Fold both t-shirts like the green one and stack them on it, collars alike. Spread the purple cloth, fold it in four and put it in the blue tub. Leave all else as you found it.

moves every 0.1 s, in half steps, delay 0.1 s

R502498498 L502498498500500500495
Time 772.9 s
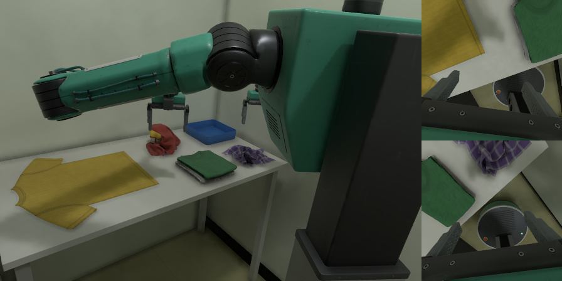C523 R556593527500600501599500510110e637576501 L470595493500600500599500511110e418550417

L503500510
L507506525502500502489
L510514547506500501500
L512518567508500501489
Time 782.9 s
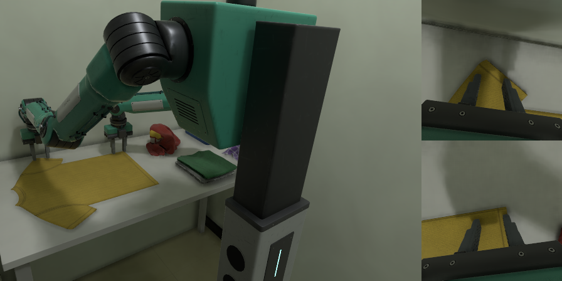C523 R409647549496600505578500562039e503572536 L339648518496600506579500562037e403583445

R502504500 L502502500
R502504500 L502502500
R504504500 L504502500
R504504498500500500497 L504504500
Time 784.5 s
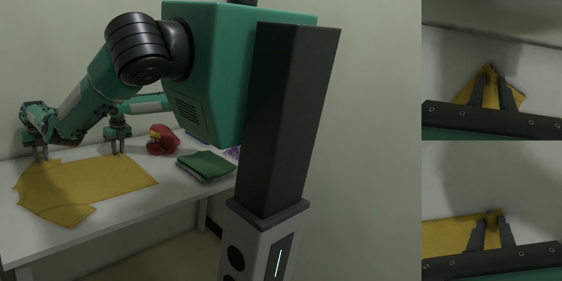C523 R408649549496600506578500562018e500572533 L339650519495600506578500562018e403582446

R500504496500500502495 L504506498498500500495
R500504496
R500504496498500500493 L504504498500500500493
R495504493498500500493 L504504498500500500493
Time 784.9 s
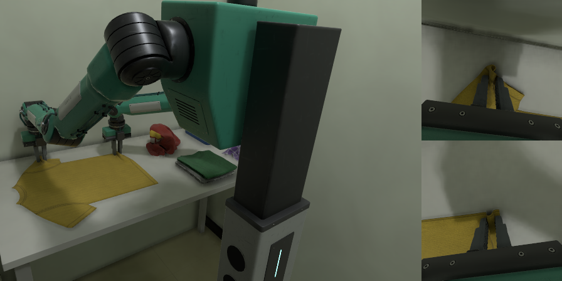C523 R407649548496600506578500562013e500572533 L339650519495600505578500562013e403581446

R495504495 L503506496
R500504496
hold
hold
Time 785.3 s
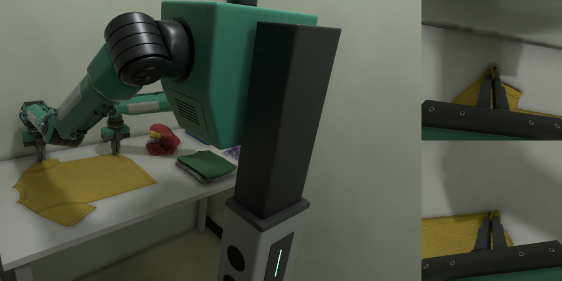C523 R406649547496600505578500562005e499572532 L339650519495600506578500562004e403582446

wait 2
R504500498502500502500 L505496493502500500500
R506494497504500503500 L507486491504500501500
R507488495506502503500 L511470489504500503500
R509480495507502505500 L514460484507500505500
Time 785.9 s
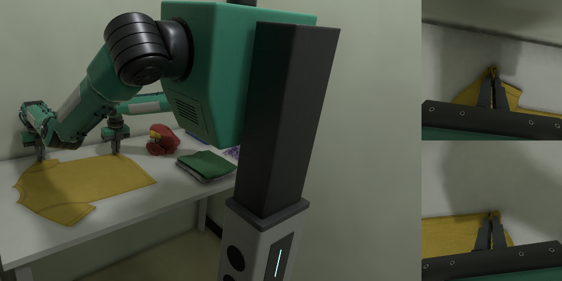C523 R406648547494600507578500562005e501573534 L340649517495600507578500562004e404586442

R509476495507500507500 L518454482509500505500
R509478495507500507500 L520456479509500505500
R509480493509500507500 L519456477507500507500
R511482491509500505500 L521456475507500505500
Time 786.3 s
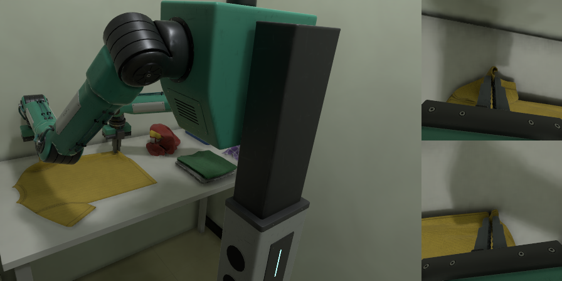C523 R408645546490599512579500562005e505574537 L342640514491599513579499562004e405591434

R513482490507500505500 L523456473507500505500
R513484490507500505500 L525458471507500505500
R513486490507500505500 L526464469507500505500
R513486488507500505500 L526470467507500505500
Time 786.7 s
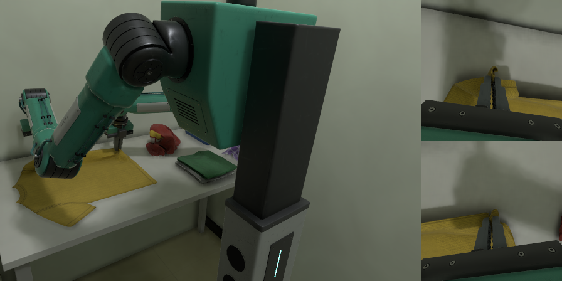C523 R410641544486597519579500562005e511576541 L348630508486597518579500562004e409598422

R514488486507500505500 L528478466507500505500
R514490486507500507500 L530484466509500505500
R516492484509500507500 L532486464509500507500
R518492484509500507500 L531488460507500507500
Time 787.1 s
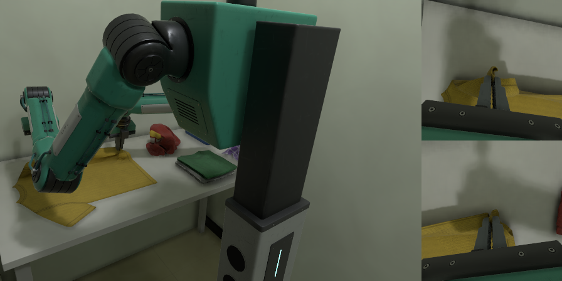C523 R412639541481595524579500562005e515578542 L353626500482595524579499562004e413603411

R518492482507500505500e515502506 L533492458507500505500
R518494480507500505500e513502506 L533494460509500505500
R516496482509500507500 L534496462507500505500
R516498482507500507500 L532498462507500505500
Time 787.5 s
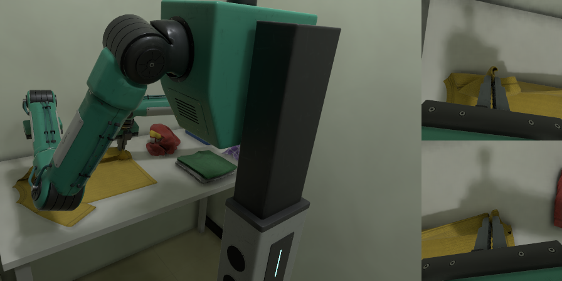C523 R415638538478593529579500562005e518579544 L359625493478593529579499562004e417606402

R516500482507500505500 L530504462507500505500
R516502484507500505500 L530514462507500505500
R514504484509500505500 L530520464507500507500
R514506484507500505500 L530524464507500507500
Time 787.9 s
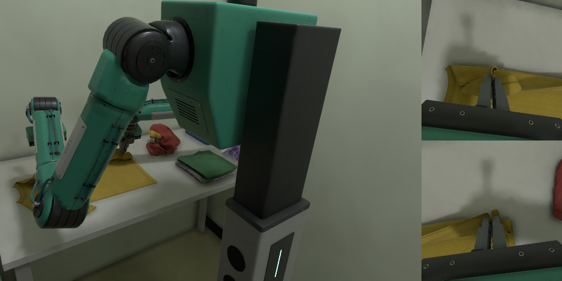C523 R418638533473590534579500562005e522582544 L366627484474590534579500562004e427609388

R514508484507500505500 L530526466507500505500
R514508486507500505500 L528528466507500505500
R514508486507500505500 L526528469507500505500
R514510484507500505500 L526528469507500505500
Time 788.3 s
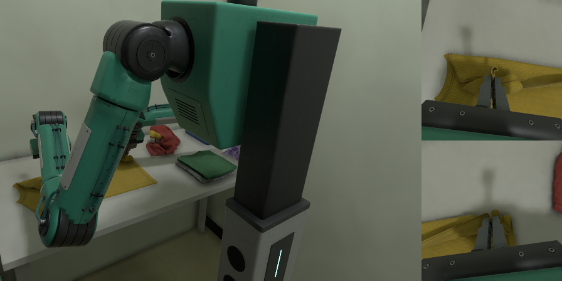C523 R421640530470587539579500562005e525584543 L372633476470587539579500562004e436610377

R514510486507500505500 L527530471507500505500
R513512488507500505500 L525532471507500505500
R511512489506500503500e504504498 L523532473504500503500
R511512489504500503500 L521530475504500503500
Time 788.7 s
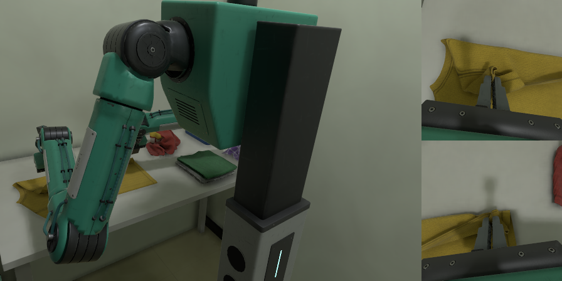C523 R423643527466584543579500562005e526586541 L377640470467584543579500562004e445610368

R509508491504500503500 L516524482
R509508495 L512518486502500502500
R504504498 L507508493
hold
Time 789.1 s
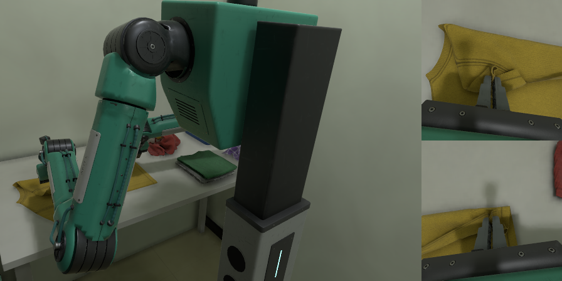C523 R425645525465582545579500562005e527587541 L380645466466582545579499562004e449610364

R502498500 L502498500
hold
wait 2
R500494504 L499490504500500502500
R497490506500500502500 L493482511
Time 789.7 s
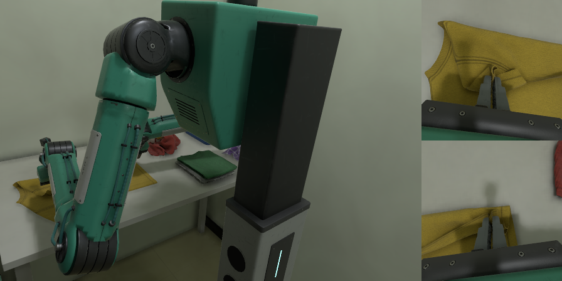C523 R425645525465582545579500562005e527587541 L380645466466582545579499562004e449610364

R495484511 L490476515500498502500
R494482513502500502500 L486472520
R492480515 L483466526502500502500
R490482517502502502500 L481464529
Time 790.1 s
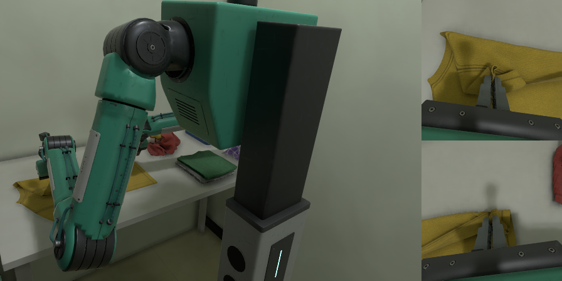C523 R423642527464581546578500562005e527586542 L378641470464582545578500562004e446610367

R488484518 L481466527502500504500
R488484518502500502500 L479468529
R488486520502500504500 L479472529502500502500
R489490522502500504500e493488507 L478472531502500502500
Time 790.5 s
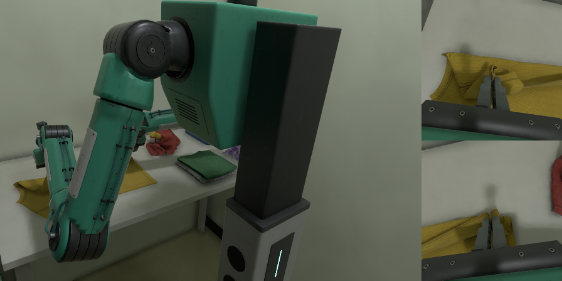C523 R420639532463580547579500562004e525584543 L372633477463580547578500562004e439611375

R485492524502500502500e489486507 L474472535502500504500
R483492524502500502500 L473472540
R481494527502500502500 L471474542502500502500
R479494529502500502500 L469472542504500501500
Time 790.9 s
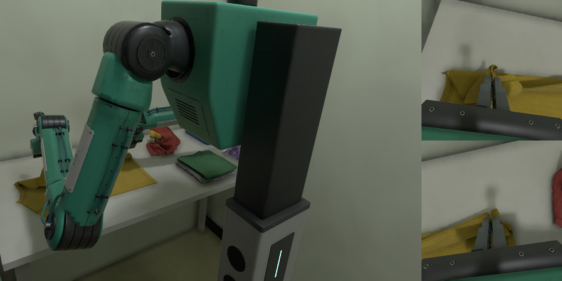C523 R416638537462579548579500562004e523582544 L366628485462579548578501562004e433611384

R481494527502500504500 L471476540504500503500
R485496522504500503500 L476480533
R492496515504500503500 L485486522502500504500
R497496506504500503500 L493492511504500503500
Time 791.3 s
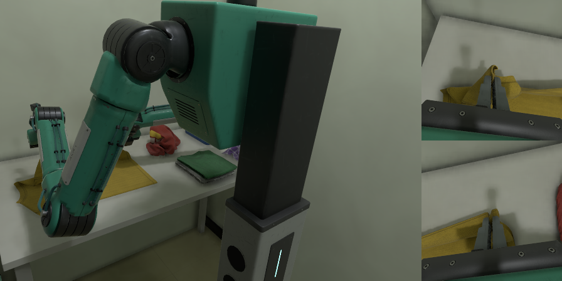C523 R412637542461577550579500561004e521581544 L360624492460577549578500562004e429610390

R504500498504500503500 L507504495506500503500
R509504491507500505500 L518518480507500505500
R514506486507500505500 L525528471507500507500
R516506484507500505500e508506499 L526532467507500505500
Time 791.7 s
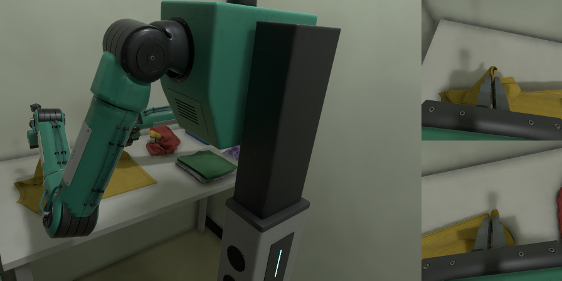C523 R412637542459574553579500562004e522582543 L360626492458574552578500562004e431611387

R512504486505500505500 L526532469504500503500
R511506489504500503500 L525532473504500503500
R511506489504500503500 L521532475504500503500
R511506489504500503500 L521530475502500504500
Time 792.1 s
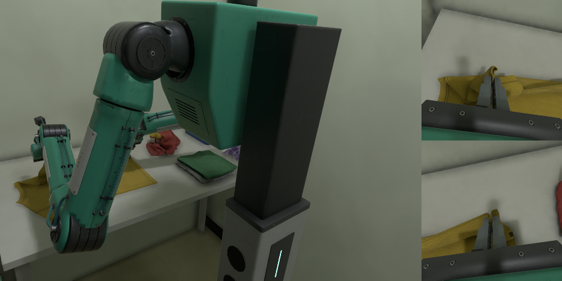C523 R414639539456571555579500562004e524584543 L365633485456571555578500562004e440612378

R509506491 L521528475502500504500
R507506493502500502500 L519526477
R505504495502500502500 L514522484502500502500
R506502497 L511516489
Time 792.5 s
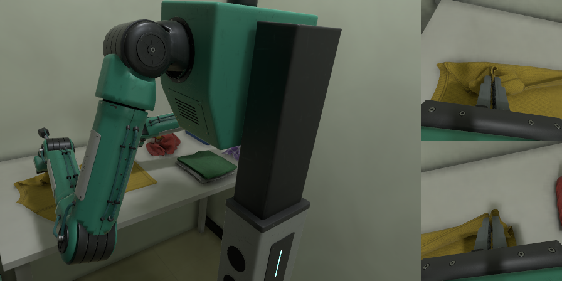C523 R416641537455569557579500562005e525585542 L369640480455569557578500562004e446612372

L507508493
hold
hold
hold
R506498497502500502500 L502496498
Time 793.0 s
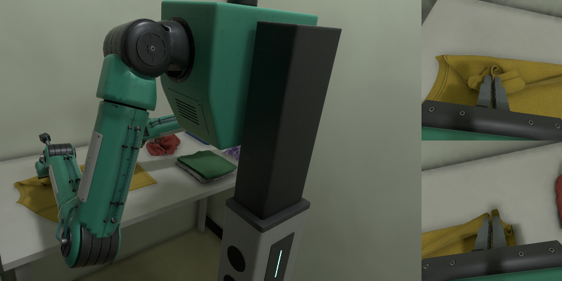C523 R416641537455568557579500562005e525586541 L371642479454568557578500562004e448612370

R509498493 L503494496502500502500
R513496490502500502500 L505494495
R515494488504500503500 L507494495504500503500
R514496486 L507494493504500503500
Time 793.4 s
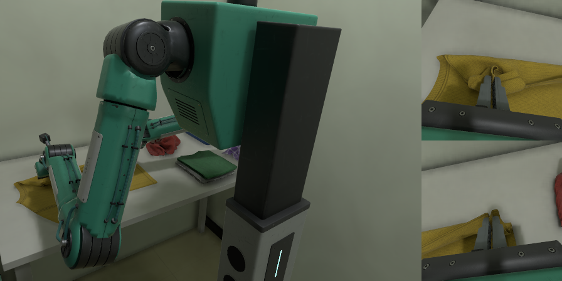C523 R417641536454567558579500562005e526586541 L371642478454567558578500562004e449612369

R514496486504500501500 L507494493502500504500
R513494490504500501500 L505494495502500502500
R509496493502500502533 L504496498502500502533
L504496498
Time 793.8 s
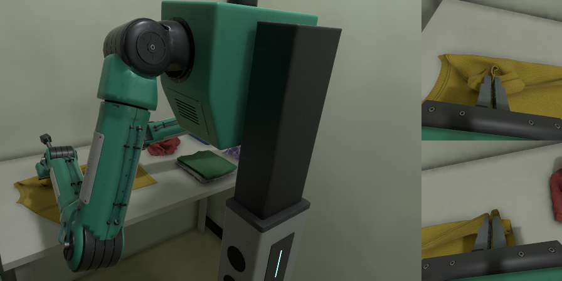C523 R420640533453564560578500562005e528588541 L372641477453565560578500562004e451611368

R504498498
Re496494502
L502498500
hold
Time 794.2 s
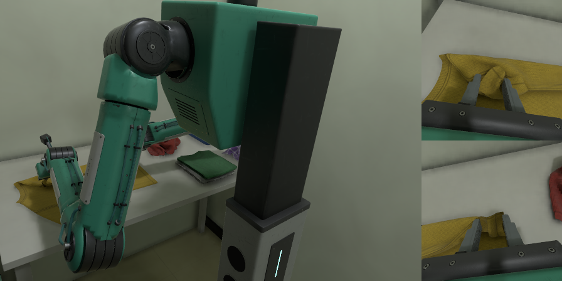C523 R420640532453564560578500562038e528587541 L372641477452564560578500562037e451611367

hold
R507494493498500500500 L505494495500500498500
R512492486496500499500 L511490489498500496500
R518488482496500497500 L516488482494500497500
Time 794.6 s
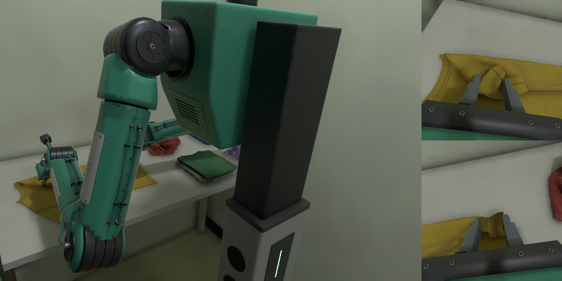C523 R421640531453565560578500562038e528587541 L373640476453565560578500562037e451611366

R521486477493500495500 L519486477491500495500
R525484471491500493500 L521484475491500493500
R528484468491500493500e505498505 L521480475491500493500e503498490
R528482468491500493500 L523482473491500493500
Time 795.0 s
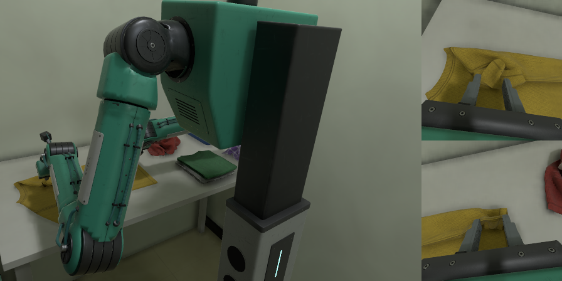C523 R425638527455569556578500562038e530588542 L376638472455570556578500562037e451610364

R529482470491500493500 L523482473491500493500
R529484470491500493500 L523482473491500493500
R526484469491500493500 L523482475491500493500
R525484471491500493500 L521482475491500495500
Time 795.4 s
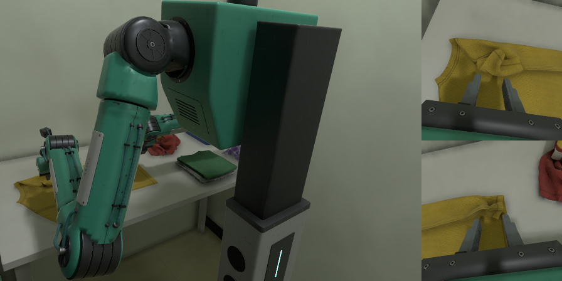C523 R431634520459575552578500562038e531588542 L380634466459575552578500562037e452609360

R523486473493500493500 L519484477491500495500
R520488479495502495500e498498500 L516486482493500495500
R514490484496502497500 L512490486496500497500
R507494493 L507494493
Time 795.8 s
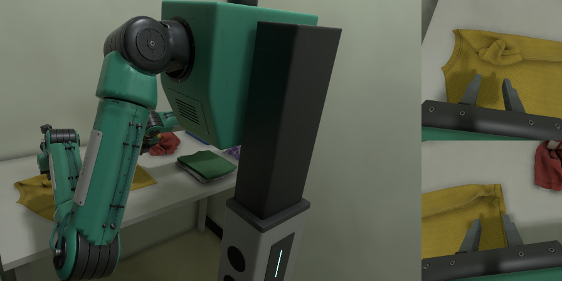C523 R435632514463580548578500562038e532589542 L384631461463580547578500562037e451607358

hold
R504498500
hold
R502498500500498500497 L502498500500500500497
R500496502498494498497 L500498502498504498500
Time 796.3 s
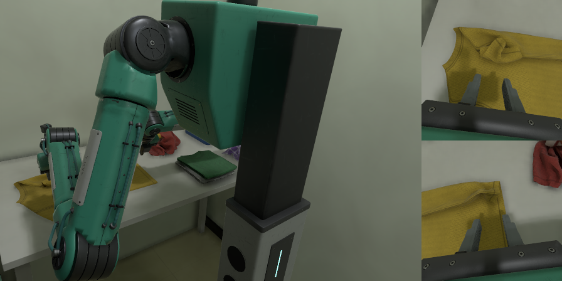C523 R436631514464581547579500562038e532589542 L385631461463581546578500562037e451607357

R499496504494490497500 L499496504496510497496
R495496507491486495496 L495496509493516495500
R495496509491480493491 L494496513491520493495
R493496511491476493500 L494496513489524493500
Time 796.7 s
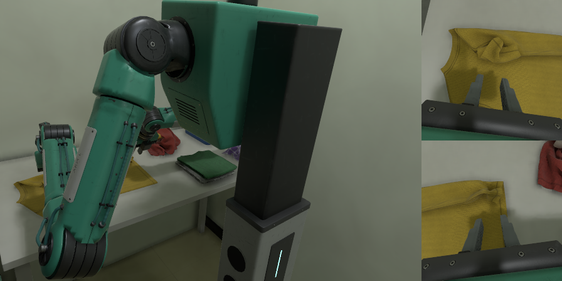C523 R435631515463584540573500568025e533587544 L384631462470584546584500555025e446606357

R494496513489476491495 L492496513487524494495
R494496513489476491500 L492494515487526494500
R494496513491474491495e499472526 L492494515489526493495
R493496511493474489500 L492496515489526493500
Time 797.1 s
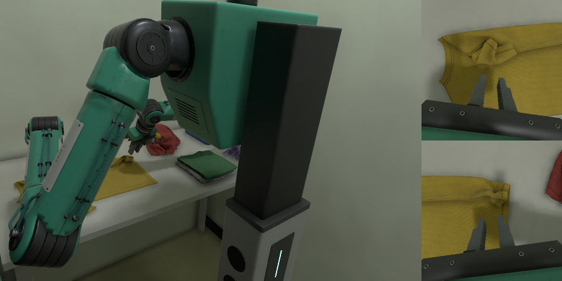C523 R433630517462589526559501581015e534583549 L381630465483589542592500538015e432602360

R493496511493474489496 L492496515487526496496
R493496511493474491500 L492496515487526496500
R494496513493474491500 L492496515487526496500
R495498511493474489500 L494496515490526497500
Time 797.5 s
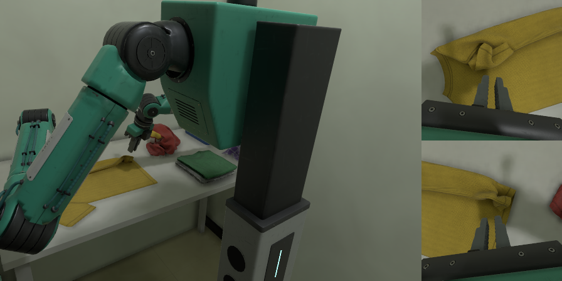C523 R431630520466593515542501591012e533577553 L379630469494593536598498520011e420599364

R493496511495474489496 L492496515490526499496
R493496511497474490500 L492498515488526499500
R493498511497474490500 L492498515488526499500
R495498511497474490500 L492496515490526499500
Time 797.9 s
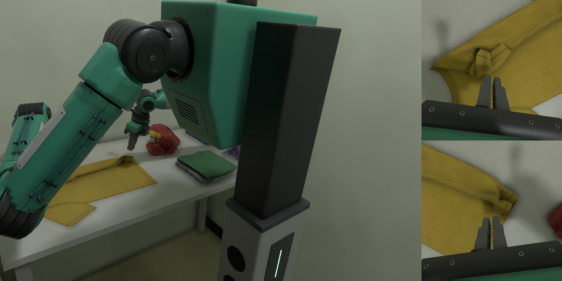C523 R429629522471596505524502597005e531573556 L377630472502596528600498501005e410596371

R493498511497474490495 L490496515490526499495
R500498498500500500500 L500500498500500500500
R503500494
hold
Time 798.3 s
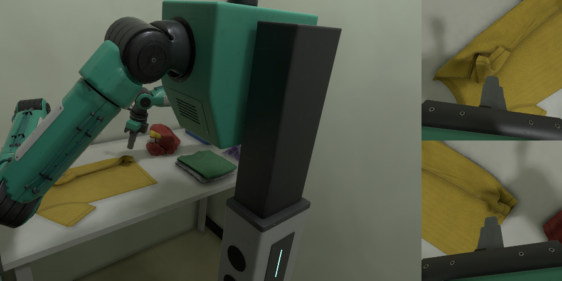C523 R428630524474597501516503599000e529570556 L376630474505597524600497492000e406594375

hold
L499498494502496500500
L500498496500500500500
Le506508513
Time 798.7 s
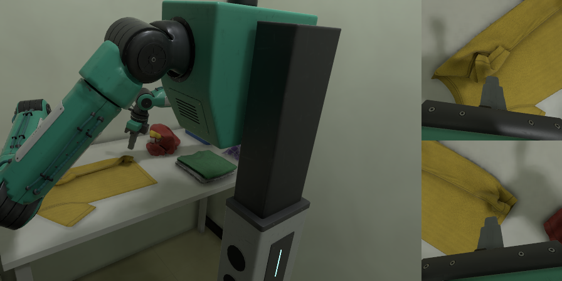C523 R429629524474597502517503599000e529571556 L376630474504597525600497493000e406594374

Le512516517
Le518520516
hold
hold
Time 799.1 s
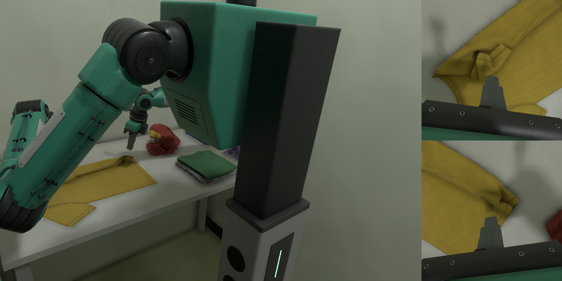C523 R428629523474597502516502599000e529571556 L375630473505597525600497492000e409596376

hold
L504498500
L502498500
Le514514514
Le540536531
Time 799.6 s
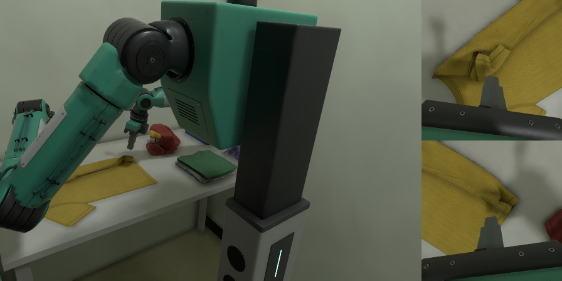C523 R428629523474597502516502599000e529571556 L376630473505597524600497492000e410598377

Le556548545
Le561548553
L502496500e559542557
Le558536561
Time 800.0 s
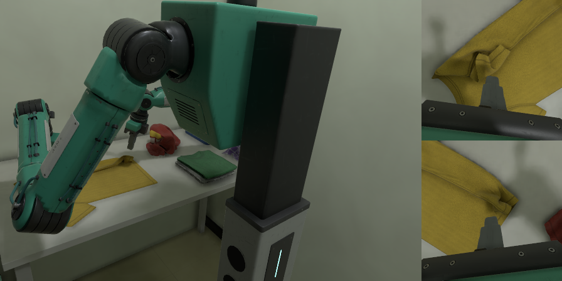C523 R428629523474597502516502599000e529571556 L376630473505597525600497492000e423608387

Le556530564
Le554526566
L502498500e553522568
Le551516570
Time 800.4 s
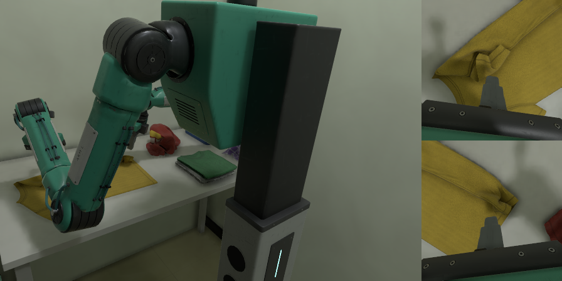C523 R428629523474597502516502599000e529571556 L376630473505597525600497491000e432613397

Le539508556
hold
hold
hold
